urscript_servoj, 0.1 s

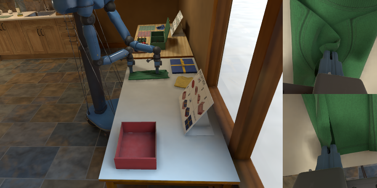R joints -48 -4 103 0 -99 35, 303 30 26, 0 0 -100, 22 -98 0, 4. L joints -20 28 62 0 -89 33, 568 40 34, 0 0 -100, 22 -98 0, 2. Torso joints 718. Base. Camera 941 -1664 974, -25 79 -56, 96 27 -6
servoj([-0.8343, -0.0711, 1.7948, 0.0001, -1.7198, 0.6151]) # right
rq_move(245) # right
servoj([-0.3461, 0.4837, 1.0754, 0.0013, -1.5592, 0.5679]) # left
rq_move(249) # left
set_torso([0.718])
set_base([0.000, 0.000, 0.0000])

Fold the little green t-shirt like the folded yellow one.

servoj([-0.8270, -0.0755, 1.7986, 0.0003, -1.7193, 0.6079]) # right
rq_move(212) # right
servoj([-0.3528, 0.4901, 1.0673, 0.0013, -1.5576, 0.5746]) # left
rq_move(211) # left
set_base([0.000, 0.000, 0.0001])
